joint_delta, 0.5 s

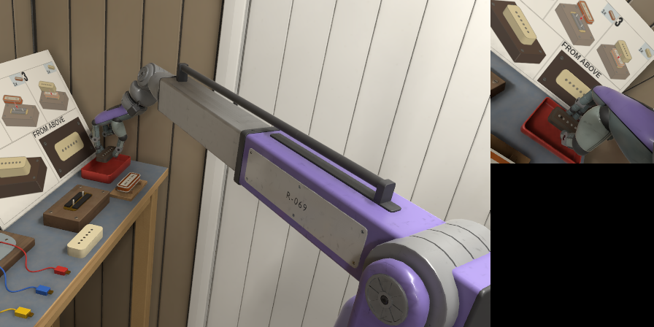R joints 30 90 308 28 -65 -51, 839 -347 58, -1 0 -100, 97 26 0, 26, tips 15 26 122, 23 67 123, 7 67 123, -8 28 65, -17 31 57. Torso joints 634. Camera 98 520 570, 35 -84 -41, -89 -44 14

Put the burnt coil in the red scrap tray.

R500489498505513487485t501510498i500495499m500496499r500500498l501499502
